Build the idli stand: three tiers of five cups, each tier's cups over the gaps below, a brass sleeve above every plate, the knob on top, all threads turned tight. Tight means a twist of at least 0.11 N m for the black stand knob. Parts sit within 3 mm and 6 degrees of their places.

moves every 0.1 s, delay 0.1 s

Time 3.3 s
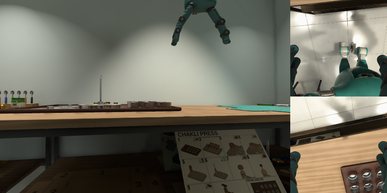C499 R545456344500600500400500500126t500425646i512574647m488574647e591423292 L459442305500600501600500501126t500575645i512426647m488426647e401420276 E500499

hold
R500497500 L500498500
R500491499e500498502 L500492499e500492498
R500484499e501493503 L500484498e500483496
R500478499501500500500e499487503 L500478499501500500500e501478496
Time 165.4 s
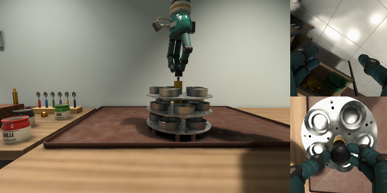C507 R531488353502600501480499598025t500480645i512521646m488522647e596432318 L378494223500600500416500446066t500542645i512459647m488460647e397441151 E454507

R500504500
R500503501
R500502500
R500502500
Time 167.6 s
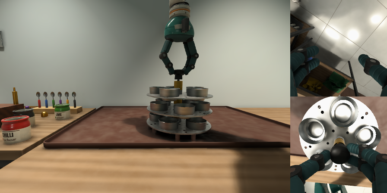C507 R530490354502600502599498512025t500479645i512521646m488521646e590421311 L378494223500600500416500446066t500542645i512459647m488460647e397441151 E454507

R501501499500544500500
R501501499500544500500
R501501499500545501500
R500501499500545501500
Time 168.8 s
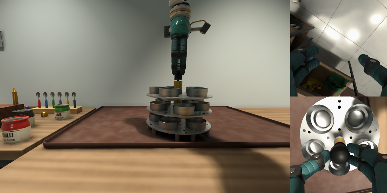C507 R530491354502600502469502405025t500479645i512521646m488521646e580409304 L378494223500600500416500446066t500542645i512459647m488460647e397441151 E454507

R499501500500544501500
R499501500500545501500
R499501500500545501500
R498501500500544501500
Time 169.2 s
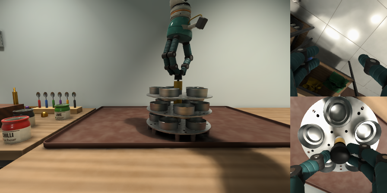C507 R531491354502600502416502445025t500479645i512521646m488521646e581409304 L378494223500600500416500446066t500542645i512459647m488460647e397441151 E454507

R498501501500543500500
R499501501500537500500
R500501501501529501500
R500501501501516501500
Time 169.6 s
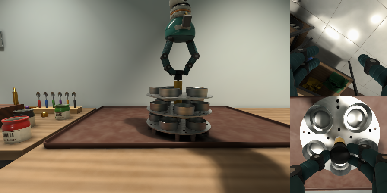C507 R531491354502600502400502506025t500479645i512521646m488521646e581409303 L378494223500600501416500446066t500542645i512459647m488460647e397441151 E454507

hold
R499501501500501500500
hold
hold
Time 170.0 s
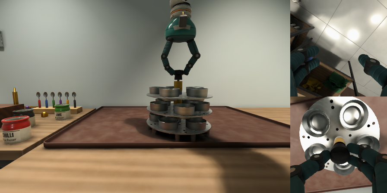C507 R531491354502600502401502511025t500479645i512521646m488521646e581409303 L378494223500600500416500446066t500542645i512459647m488460647e397441151 E454507

R500500500t500511497i500493499m500492498
Rt500504499i500498499m500497499
Rt500499500i500501500m500501500
Rt500498500i500502500m500502500
Rt500497500i500503500m500503500
Rt500496500i500504500m500504500
Rt500494500i500505500m500504500
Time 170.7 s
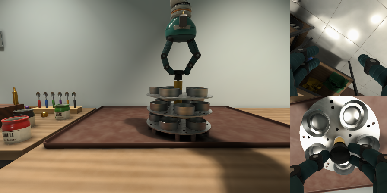C507 R531491353502600502401502510030t500476645i512523646m488524647e581410303 L378494223500600500416500446066t500542645i512459647m488460647e397441151 E454507

Rt500496500i500503500
hold
hold
R500500500500498500500
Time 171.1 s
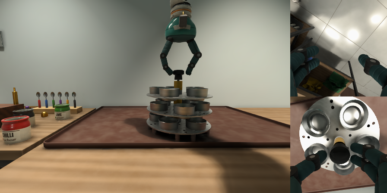C507 R531491353502600502401502510039t500471645i512527646m488528647e581410303 L378494223500600500416500446066t500542645i512459647m488460647e397441151 E454507

R499500501499486501500e517516512
R499500501498471502500e532535525
R500501501498457502500e532542528
R500501501500448500500
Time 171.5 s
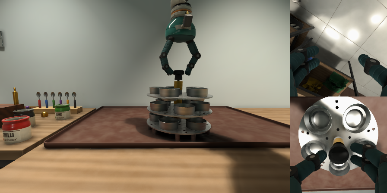C507 R530491354500600501401500488039t500471645i512527646m488528647e588417309 L378495223500600501416500446066t500542645i512459647m488460647e397441151 E454507

R499500500501444500500
R499500499501443500500
R500500500501443500500e506517510
R500500500501443500500
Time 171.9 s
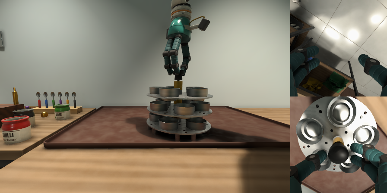C507 R530491354499600500441500419039t500471645i512527646m488528647e594428315 L378495223500600501416500446066t500542645i512459647m488460647e397441151 E454507

R499500500501442500500
R499500500501442500500
R500500500501443500500
R500500500501443501500
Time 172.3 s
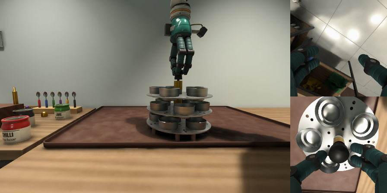C507 R530490354500600500525500403039t500471645i512527646m488528647e596433319 L378494223500600500416500446066t500542645i512459647m488460647e397441151 E454507

R500500500501443501500
R500500499501443500500
R500500499501442500500
R499500500501442500500
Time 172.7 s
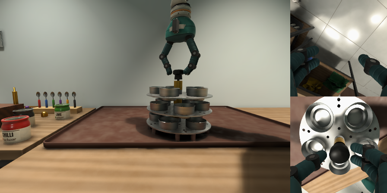C507 R530490354500600500590500456039t500471645i512527646m488528647e597435320 L378494223500600500416500446066t500542645i512459647m488460647e397441151 E454507

R499500500501443500500
R500501500500443500500
R500500500500443500500
R500500500501443501500
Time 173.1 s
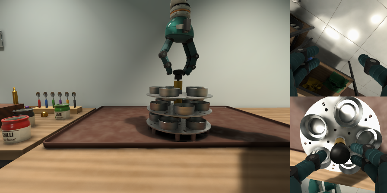C507 R530491354500600500591500541039t500471645i512527646m488528647e597437321 L378494223500600500416500446066t500542645i512459647m488460647e397441151 E454507

R500500499501442501500
R500500499501442500500
R500500500501443500500e501506503
R501500501500444500500
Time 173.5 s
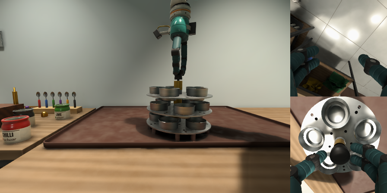C507 R530491354500600500527500596039t500471645i512527646m488528647e597438322 L378494223500600500416500446066t500542645i512459647m488460647e397441151 E454507

R501500500500452500500
R500500500500464501500
R500500500500480501500
hold
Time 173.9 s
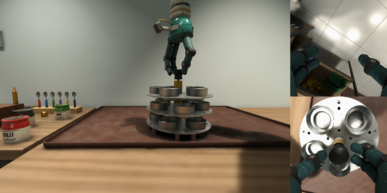C507 R530491354500600500458500591039t500471645i512527646m488528647e597440322 L378494223500600500416500446066t500542645i512459647m488460647e397441151 E454507

hold
Rt500504500i500496500m500496500
Rt500505500i500490500m500490500
Rt500505500m500495500
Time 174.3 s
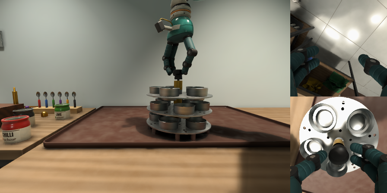C507 R530491354499600500453500588036t500473645i512526646m488526647e597440322 L378494223500600500416500446066t500542645i512459647m488460647e397441151 E454507

Rt500505500i500496500m500495500
Rt500502500
Rt500507497i500497498m500494498
Rt500512495i500492497m500490496
Rt500514495i500490497m500489496
R500499500500501500500m500489497
R500499500500507500500
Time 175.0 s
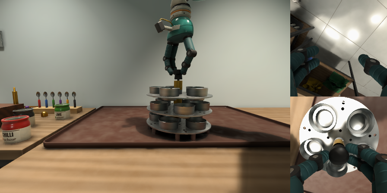C507 R530491354499600500453500588026t500477645i512519646m488521646e597440322 L378494223500600500416500446066t500542645i512459647m488460647e397441151 E454507

R500499500500515500500
R500499500500527499500
R500500500500538499500
R500500500499543500500
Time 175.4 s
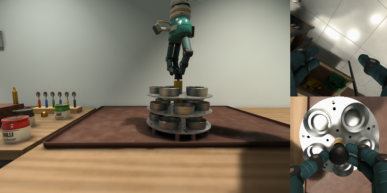C507 R530491354500600500490500600026t500477645i512519646m488521646e597439322 L378494223500600500416500446066t500542645i512459647m488460647e397441151 E454507

R500499500499544500500
R500499500499544500500
R500500499499544500500
R500500499499544499500
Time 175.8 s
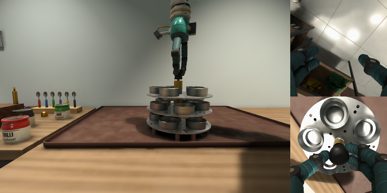C507 R530491354499600500547500588026t500477645i512519646m488521646e597438321 L378494223500600500416500446066t500542645i512459647m488460647e397441151 E454507

R500499499499544499500
R500499499499544500500
R500500499500544500500
R500500499500544500500
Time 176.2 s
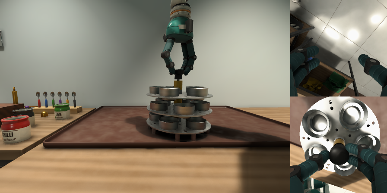C507 R530491354500600500592500540026t500477645i512519646m488521647e597436320 L378494223500600500416500446066t500542645i512459647m488460647e397441151 E454507

R500499499499544500500
R500499499499544500500
R500499499499544500500
R500499499499544500500
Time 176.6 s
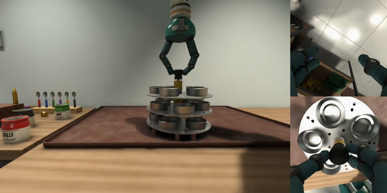C507 R530491354500600500597500474026t500477645i512519646m488521647e596433319 L378494223500600500416500446066t500542645i512459647m488460647e397441151 E454507

R499499499499544500500
R499499499500544500500
R499499500500544500500
R499499500499544500500
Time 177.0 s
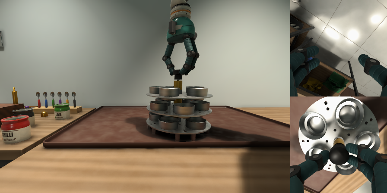C507 R531491354501600500553500415026t500477645i512519646m488521647e594429316 L378494223500600500416500446066t500542645i512459647m488460647e397441151 E454507

R499499500499544500500
R499499500500544500500
R499499500500544500500
R500499501500544500500
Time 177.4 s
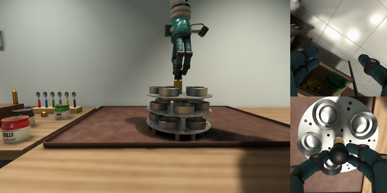C507 R531491354501600500497500400026t500477645i512519646m488521647e592424314 L378494223500600500416500446066t500542645i512459647m488460647e397441151 E454507

R500499501500544500500
R500499501500544500500
R500499502500544501500
R500499502500544500500m500488496
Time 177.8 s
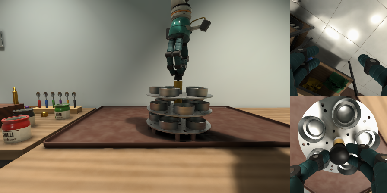C507 R531491354500600500436500423026t500478645i512520646m488521647e588417309 L378494223500600500416500446066t500542645i512459647m488460647e397441151 E454507

R500499501500544500500
R500499501500544500500
R500499502499542500500
R501499501499533500500
